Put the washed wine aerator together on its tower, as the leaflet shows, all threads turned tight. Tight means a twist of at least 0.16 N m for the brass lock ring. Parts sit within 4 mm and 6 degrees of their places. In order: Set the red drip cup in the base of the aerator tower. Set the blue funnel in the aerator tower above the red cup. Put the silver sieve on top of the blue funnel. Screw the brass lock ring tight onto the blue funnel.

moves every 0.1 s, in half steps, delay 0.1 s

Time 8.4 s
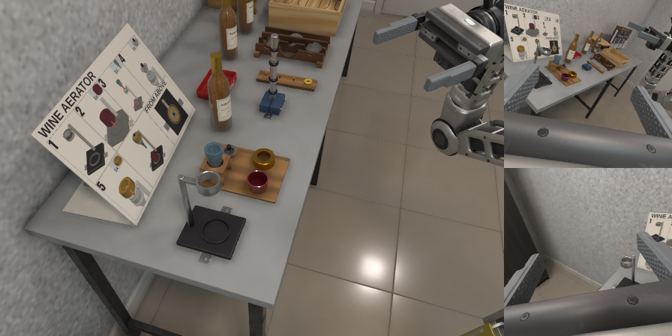C548 R554581372409507458458494590110e610649403 L549594265469507595593481532110e601641175

hold
B505500497
B518500489
B534499479
B545499472
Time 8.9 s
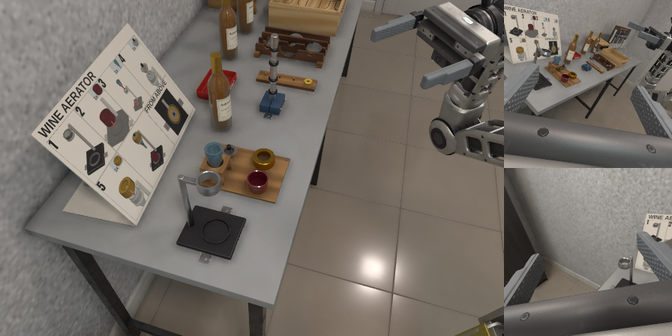C548 R552581373408507460460494591110e609649404 L545594266471507595594481530110e597641175

B548499471
B541499475
B527499483
B511500493
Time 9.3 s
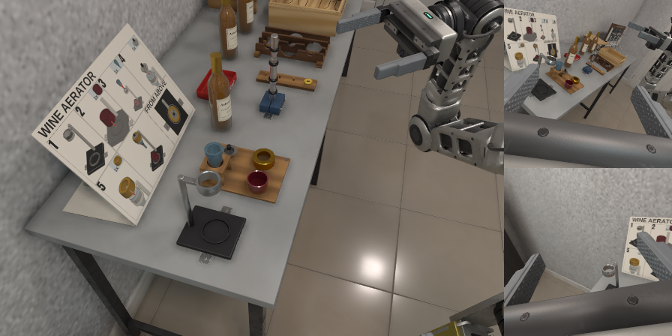C548 R538582380406507468467494594110e599649406 L523595274479507597596481522110e568641179

hold
hold
hold
hold
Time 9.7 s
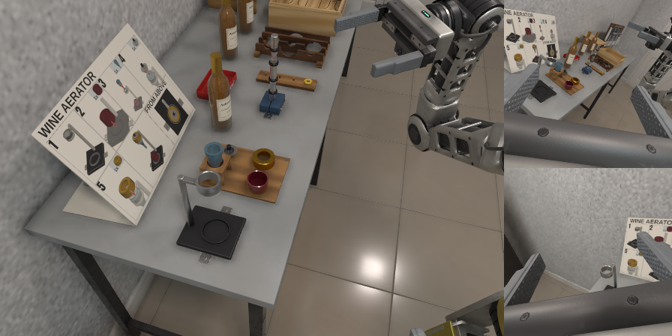C548 R538581381405507468468494594110e598649406 L523594275479507598596481522110e564641180

hold
R498502501
R492516509499506494500
R486532520500510488500
R478550531501516481500
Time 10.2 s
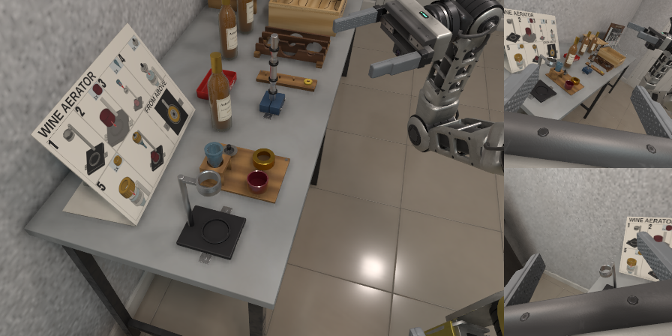C548 R537583382405508470469495595110e598649406 L522594275479507598596481522110e564641180

R472562539501522477500
R469568543499524473500
R469570543499522473500
R469570543499522473500
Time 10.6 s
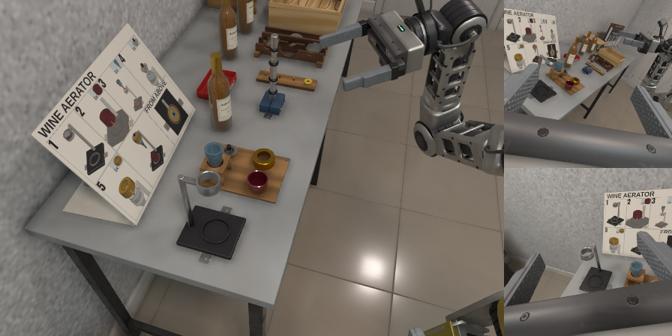C548 R532595389404524484483499599110e603652405 L522594275479507598596481522110e564641180

R469570543499524473500
R470568545501524474500
R471568542501524474500
R473564538500522475500
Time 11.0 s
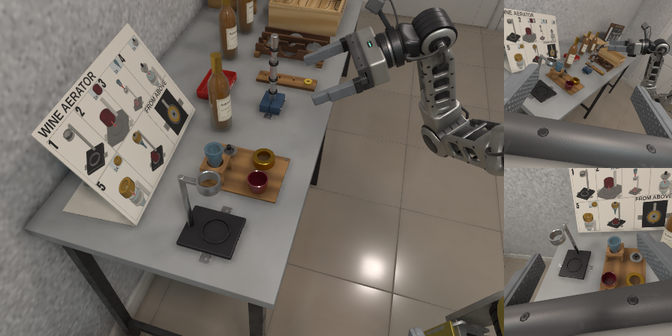C548 R525611399410543500500501600110e607651405 L522594275479507598596481522110e564641180

R478556535499520478500
R483542528500516484500
R489530518500510488500
R495514507
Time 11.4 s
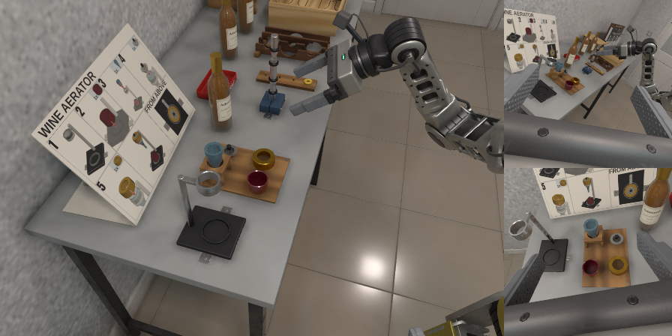C548 R520623406419557512515500599110e609648408 L522594275479507598596481522110e564641180

hold
R500500500
hold
R500502500500500500463
R495518496
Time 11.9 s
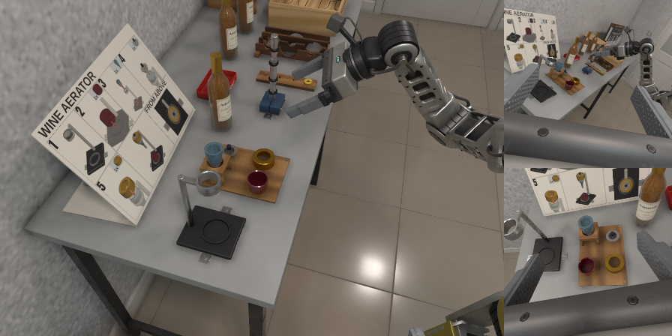C548 R519625407420559514517500599110e609648408 L522594275479507598596481522110e564641180

R493540492
R489564488500498500500
R485580486
R484590484500498500500
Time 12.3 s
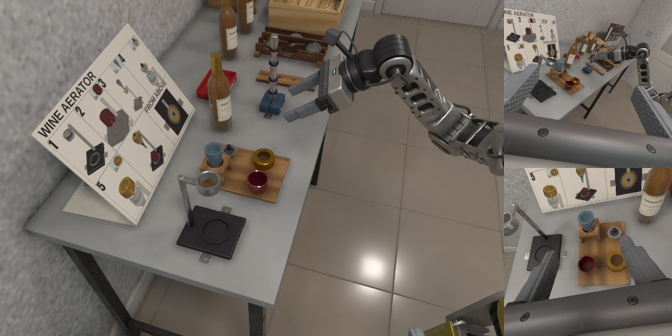C548 R518633406420559513516500599073e611652404 L522594275479507598596481522110e564641180

R484592484500498500500
R486592483500496500500
R486590483
R485584486500498500500
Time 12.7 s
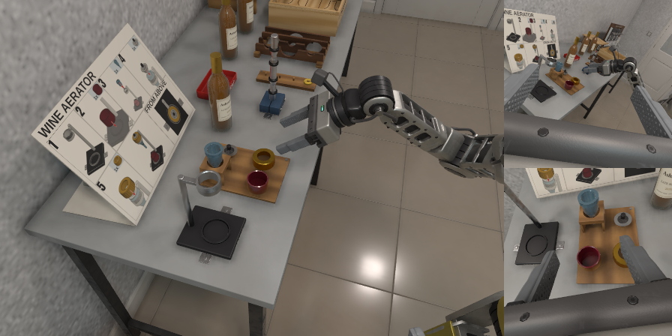C548 R515650403420559512515500599073e617661395 L522594275479507598596481522110e564641180

R488574486
R492556491
R494536494
R496518498500498500500
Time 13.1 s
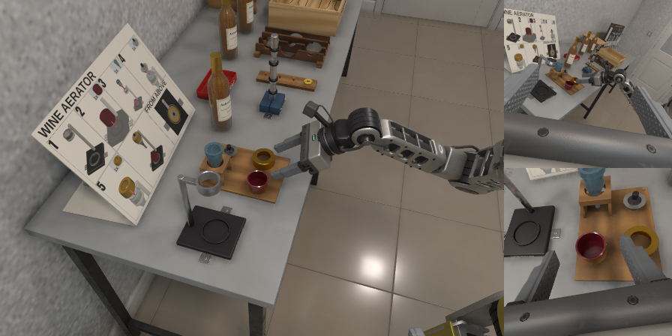C548 R511668400420559511513500599073e621666388 L522594275479507598596481522110e564641180

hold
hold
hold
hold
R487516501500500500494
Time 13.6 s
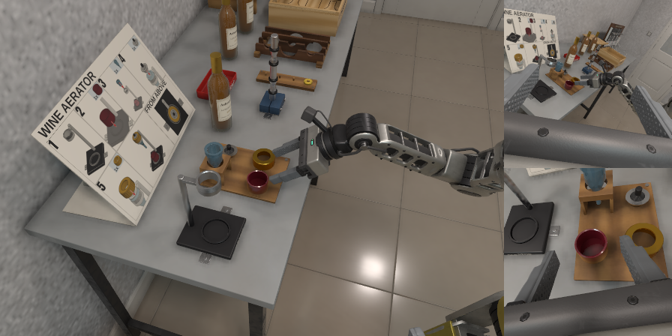C548 R511671399420559510512500599073e621667388 L522594275479507598596481522110e564641180

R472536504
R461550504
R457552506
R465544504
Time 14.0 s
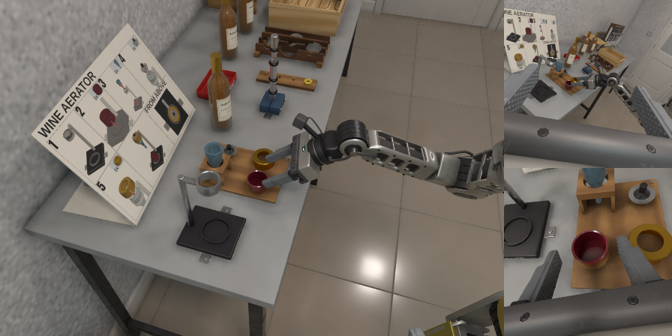C548 R506677400420559510512500599067e618668387 L522594275479507598596481522110e564641180

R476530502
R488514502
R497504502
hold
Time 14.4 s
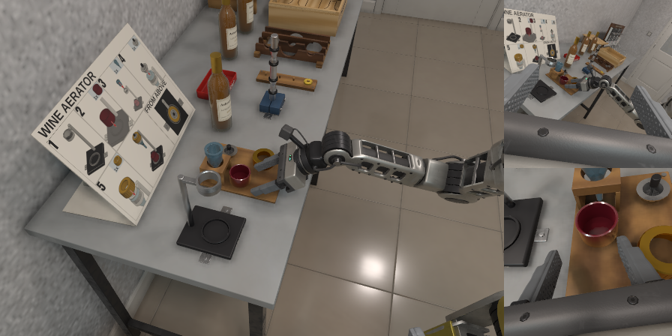C548 R500684401420559510512500599067e613670385 L522594275479507598596481522110e564641180

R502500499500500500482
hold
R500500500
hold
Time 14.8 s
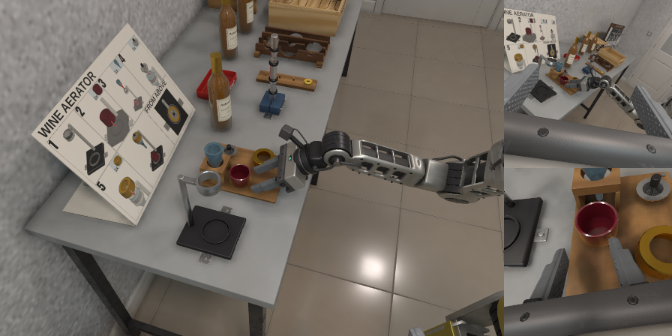C548 R500684401420559510512500599049e614670385 L522594275479507598596481522110e564641180

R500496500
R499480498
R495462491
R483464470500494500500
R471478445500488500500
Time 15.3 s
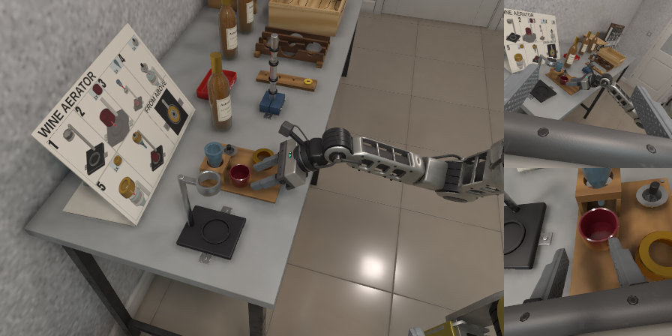C548 R500680400420559510512500599049e612669386 L522594275479507598596481522110e564641180

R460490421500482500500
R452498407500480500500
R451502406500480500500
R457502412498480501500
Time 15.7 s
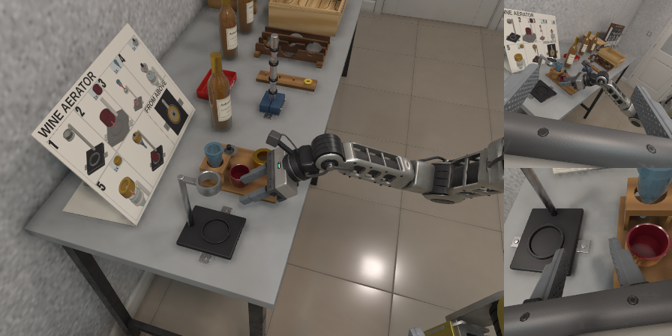C548 R492677384419559501500499600049e604670384 L522594275479507598596481522110e564641180

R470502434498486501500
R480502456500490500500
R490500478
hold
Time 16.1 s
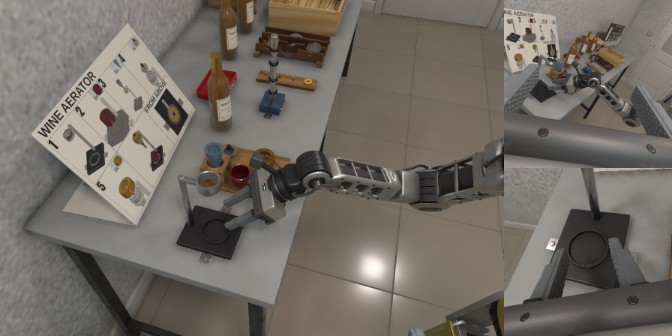C548 R484678369419559492489500599049e596671381 L522594275479507598596481522110e564641180

R500500500
hold
R500498504500500500524
R509496520500504500500
R518492540500508500500
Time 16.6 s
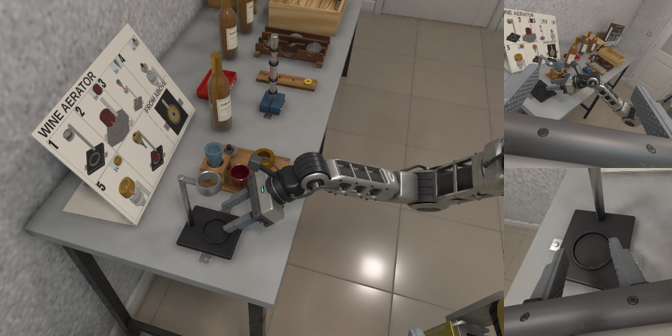C548 R484678369420559491489500599051e595671381 L522594275479507598596481522110e564641180

R528488562500512500500
R536484581500514500500e535492522
R541484589500516500500
R541484589500518500500
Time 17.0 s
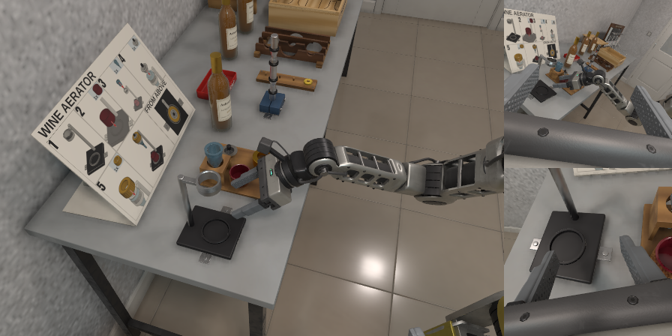C548 R490675382419559498497500600073e601670385 L522594275479507598596481522110e564641180

R537484585500516500500
R532486574500514500500
R524488555500512500500
R516492537500508500500
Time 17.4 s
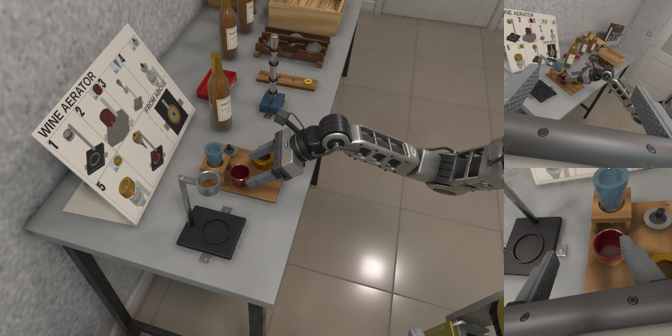C548 R498672400419559507509500600073e609667389 L522594275479507598596481522110e564641180

R508496518
hold
hold
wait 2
R488518502
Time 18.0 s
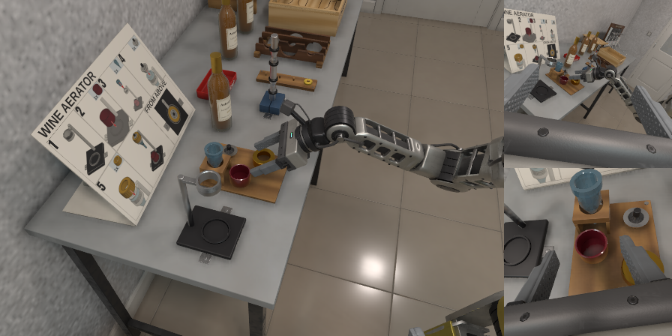C548 R500671405420559510512500599073e611666391 L522594275479507598596481522110e564641180

R472536504
R462550506
R457554506
R464546505
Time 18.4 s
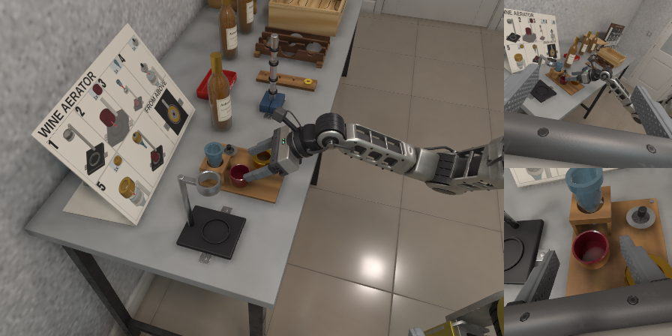C548 R495677405420559510512500599073e607667389 L522594275479507598596481522110e564641180

R476530502
R489514501
hold
hold
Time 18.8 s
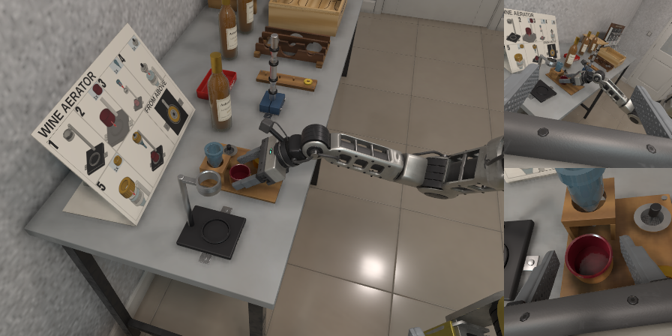C548 R489684406420559510512500599073e603668387 L522594275479507598596481522110e564641180

R500500500500500500476
hold
hold
hold
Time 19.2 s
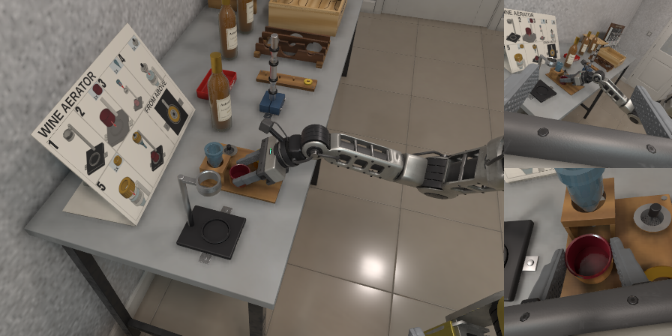C548 R489684406419558510512500599052e603668387 L522594275479507598596481522110e564641180

R500496500
R501478497
R499460489500498500500
R493462463500494500500
R490478434500488500500
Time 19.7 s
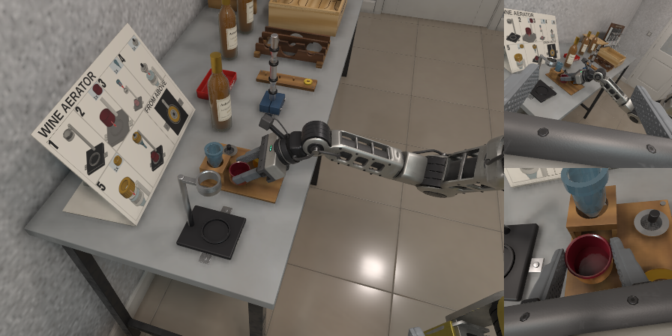C548 R489680405420559509512500599052e602667388 L522594275479507598596481522110e564641180

R487492408500482500500
R484498394500480500500
R485500392500480500500
R487502399500480500500
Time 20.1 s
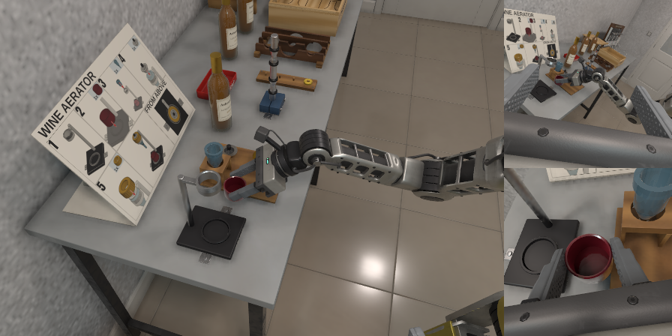C548 R486677387419559500500500600052e599669385 L522594275479507598596481522110e564641180

R491502423498484501500
R494500448498490501500
R495500475
R499500494
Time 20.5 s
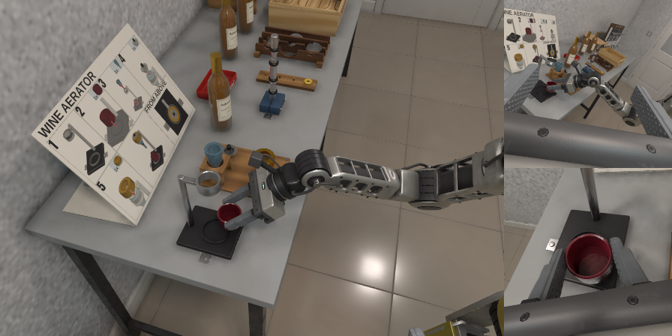C548 R484678370419558491489500599052e596671381 L522594275479507598596481522110e564641180

hold
hold
R481504499
R466510496
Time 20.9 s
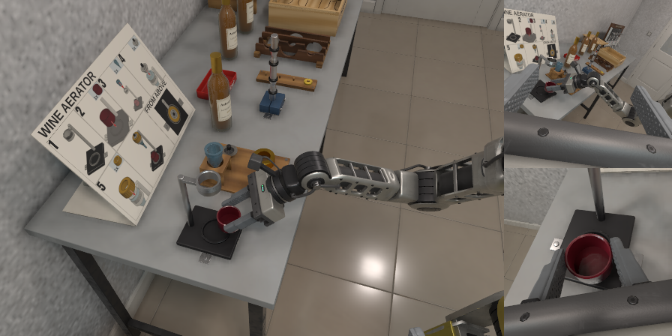C548 R484678369419558490488500599052e596671381 L522594275479507598596481522110e564641180

R463518496
R470522496
R483522498
R495520498
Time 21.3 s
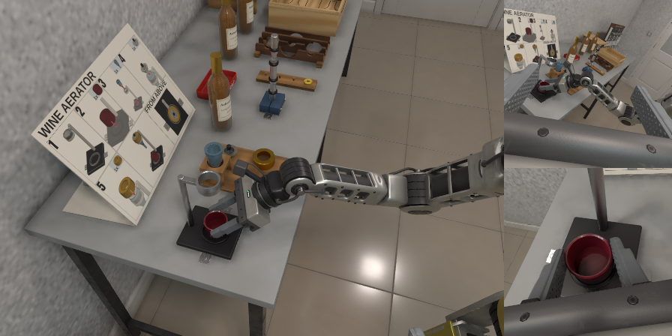C548 R476682368420559490488500599052e590671379 L522594275479507598596481522110e564641180

R500512500
hold
hold
R500504500501500497518
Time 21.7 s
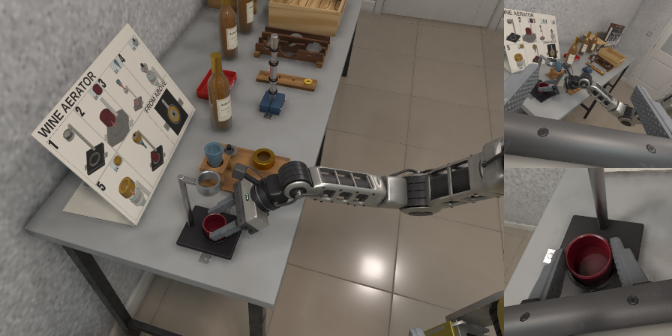C548 R476683368419558490488500599052e590671378 L522594275479507598596481522110e564641180

hold
R500500500500500500500
hold
R504496500e503504494
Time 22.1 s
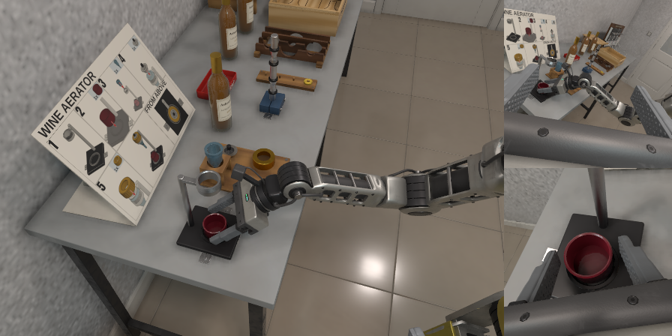C548 R476684368420559491488500599070e589671378 L522594275479507598596481522110e564641180

R518484504
R535470510500502500495
R541454532499508498500
R536444551500514496500
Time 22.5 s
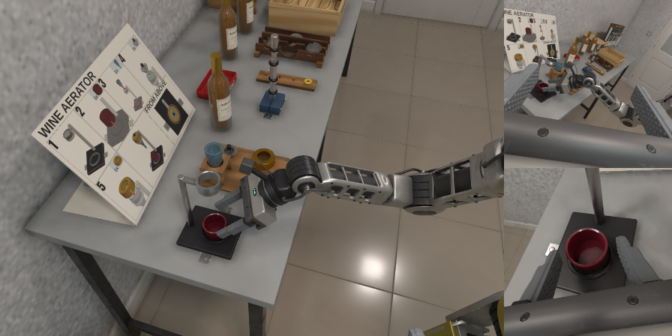C548 R481679370420559492490500599065e592672379 L522594275479507598596481522110e564641180

R521440573500520496500
R505442587499524494500
R499442592500526491500
R499444592500528491500
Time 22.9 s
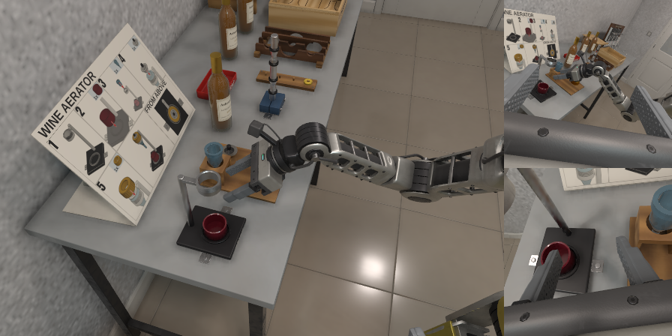C548 R485667386422562504505501600065e592668385 L522594275479507598596481522110e564641180

R500446590501528493500
R500450581502524495500
R500462562500518496500e474478515
R501476538501512497500
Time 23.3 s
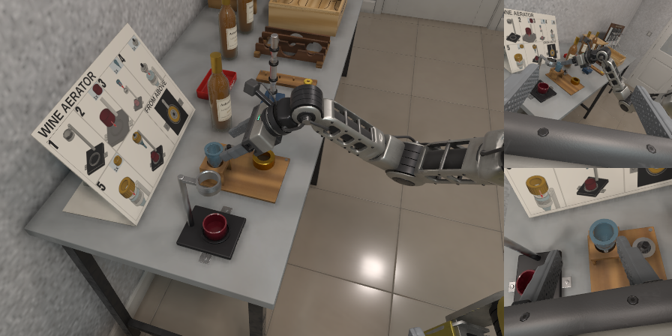C548 R485655405427566518524500597065e585661391 L522594275479507598596481522110e564641180

R501488518
R499496507500502500500
hold
hold
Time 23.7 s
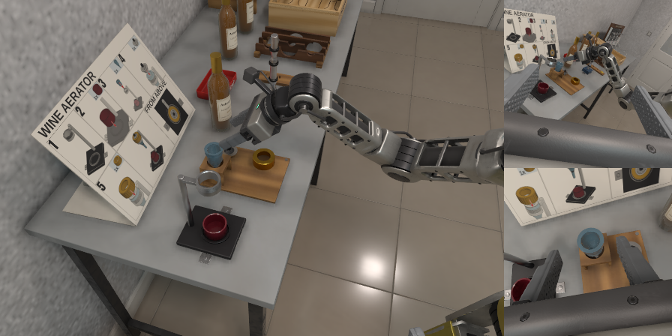C548 R485653408429567521528500596065e583659392 L522594275479507598596481522110e564641180

R488518502
R474536508
R462550510
R458554510
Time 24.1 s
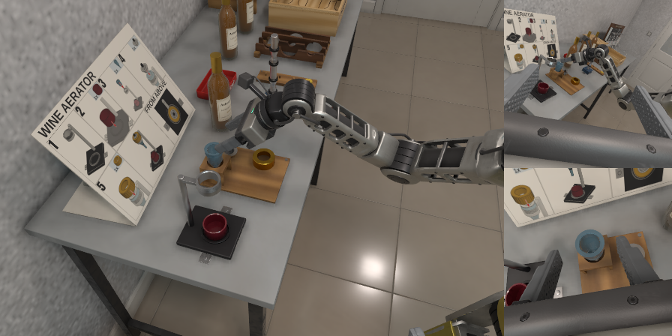C548 R481658409429567521528500596065e582659392 L522594275479507598596481522110e564641180

R465544511e489496497
R476530507e496490509
R489514504e500492509
hold
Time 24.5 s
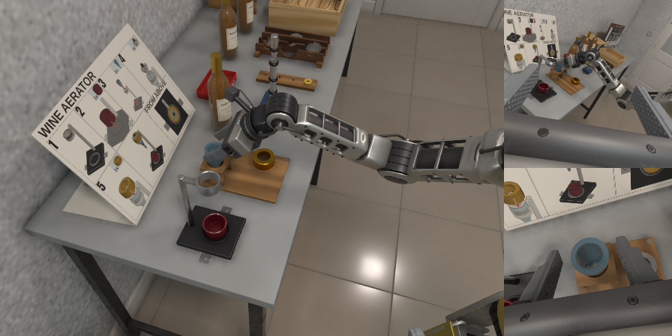C548 R475667411429567521528500596065e580659391 L522594275479507598596481522110e564641180

R500500500
R502500499500500500476
hold
R500500500
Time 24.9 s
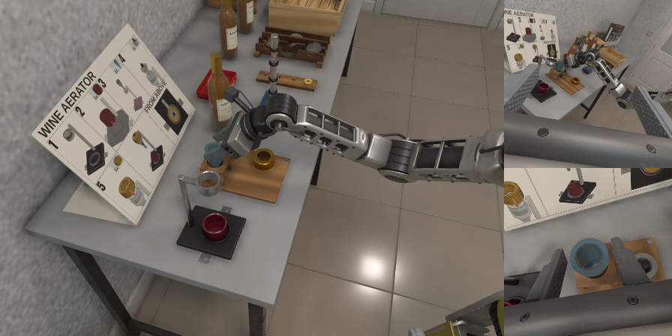C548 R475667411429567521528500596044e580658391 L522594275479507598596481522110e564641180

hold
R500496500
R500476500
R499452498
R499426489500498500500
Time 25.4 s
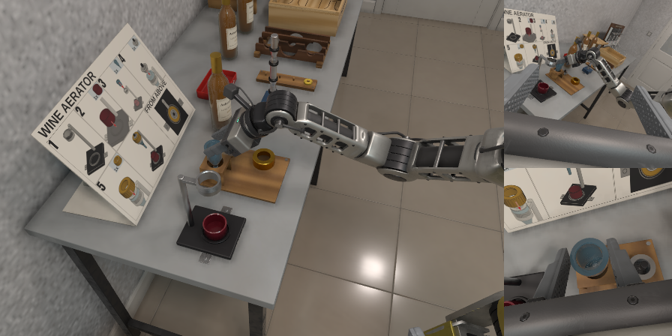C548 R475663411429567521528500596044e579658392 L522594275479507598596481522110e564641180

R499408478500494500500
R499404462500490500500
R499410445499486498500
R499412436500484500500e457470492
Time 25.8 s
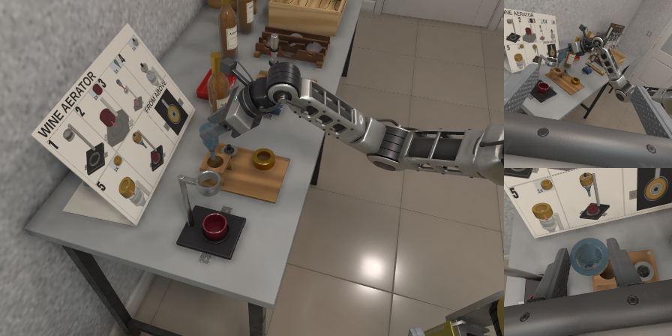C548 R474644405428567517523500597044e573651394 L522594275479507598596481522110e564641180

R497414433500484500500e456466491
R497418430500482500500e462452506
R499422429500482500500e465448508
R499430429500484500500e469450506
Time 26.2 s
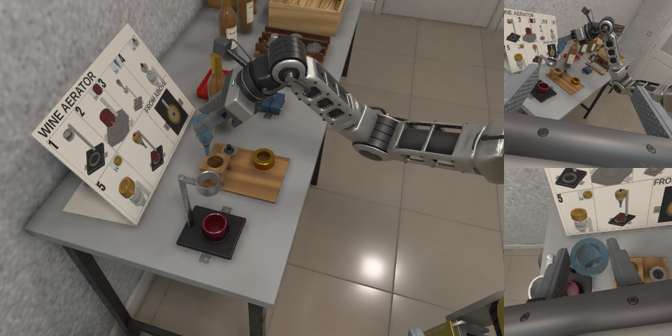C548 R474626390426567508510500599044e564643394 L522594275479507598596481522110e564641180

R497440430500486500500e469456497
R498460444500488500500
R498478460498492501500e485484494
R500492479e497490502
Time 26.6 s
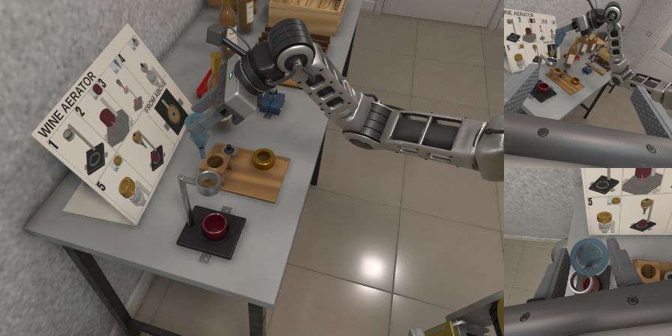C548 R474615377426567501501499600044e558634394 L522594275479507598596481522110e564641180

hold
hold
hold
hold
R507510480
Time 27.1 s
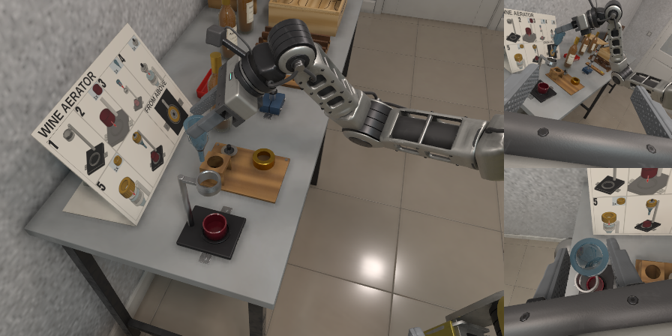C548 R474614375426567500500500600044e557633394 L522594275479507598596481522110e564641180

R513522463e508510502
R514546464e524518514
R511568478
R504580491
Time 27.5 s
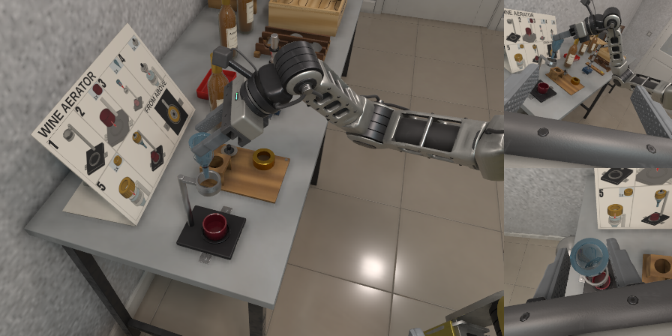C548 R476622369426567500500500600044e560635395 L522594275479507598596481522110e564641180

R501578497
R500566500
R500550500
R500538500
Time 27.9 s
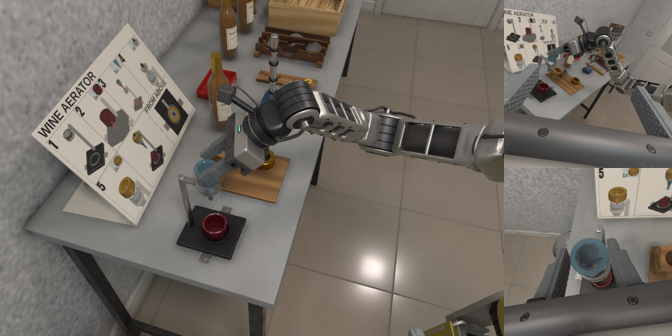C548 R476637368426567500500500600044e567643396 L522594275479507598596481522110e564641180

R500528500
R500514500
R500504500
hold
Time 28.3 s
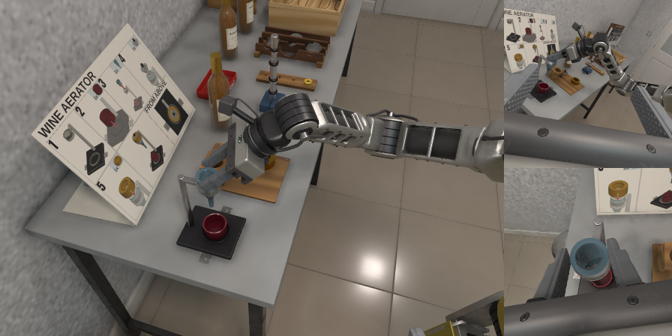C548 R476641368425566500500500600044e570645397 L522594275479507598596481522110e564641180

hold
R500504500499500498518
hold
hold
hold
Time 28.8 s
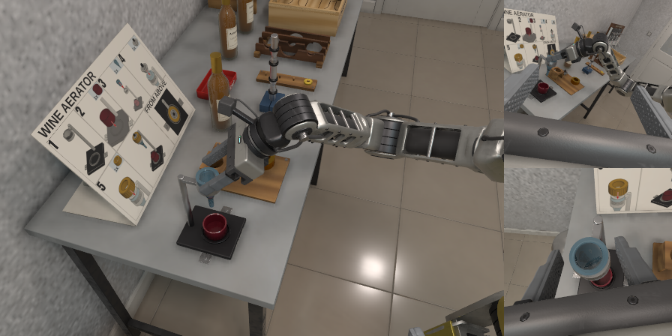C548 R476642368426567500500500600062e570646397 L522594275479507598596481522110e564641180

R507488501
R517468502
R530458513502502499493
R543466531502506499500
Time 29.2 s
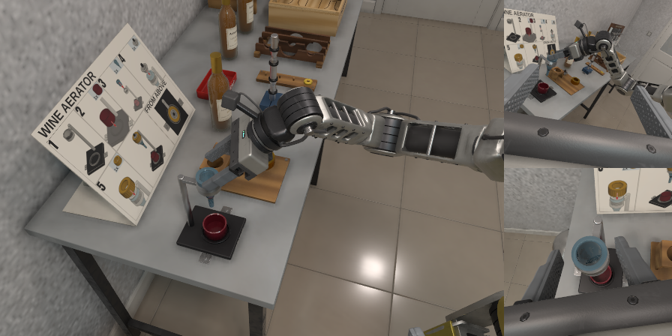C548 R479638368426567500500500600062e570644397 L522594275479507598596481522110e564641180

R548492553500512500500
R543522572500516500500
R531544584500518500500e574512529
R521558589500518500500e572514521
